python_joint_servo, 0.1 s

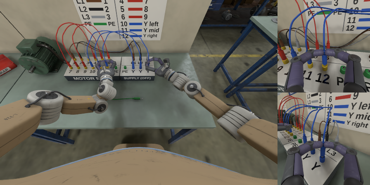R joints 35 15 -45 62 -6 14 121, 607 -57 114, 74 67 -3, 67 -74 0, 1, tips 0 -10 130, 0 8 131. L joints 52 11 -112 58 70 -56 149, 609 199 113, 98 21 -3, 21 -98 1, 1, tips 0 11 129, 0 -7 129. Torso joints 510. Base. Head 0 57. Camera 90 0 566, 54 0 -84, 0 -100 0
right.servo_j([0.606, 0.256, -0.791, 1.077, -0.108, 0.241, 2.116])
right.gripper.move(0.001)
right.move_thumb(0.000, -0.010, 0.130)
right.move_index(0.000, 0.008, 0.131)
left.servo_j([0.915, 0.186, -1.957, 1.020, 1.224, -0.982, 2.608])
left.gripper.move(0.001)
left.move_thumb(0.000, 0.011, 0.129)
left.move_index(0.000, -0.007, 0.129)
torso.move(0.510)
base.move(0.000, 0.000, 0.000)
head.move(-0.001, 0.999)

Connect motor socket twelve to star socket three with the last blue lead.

right.servo_j([0.605, 0.241, -0.795, 1.028, -0.104, 0.276, 2.104])
right.gripper.move(0.000)
right.move_thumb(0.000, -0.003, 0.126)
right.move_index(0.000, -0.004, 0.124)
left.servo_j([0.892, 0.170, -1.945, 0.970, 1.193, -0.957, 2.645])
left.gripper.move(0.000)
left.move_thumb(0.000, -0.002, 0.120)
left.move_index(0.000, 0.013, 0.116)
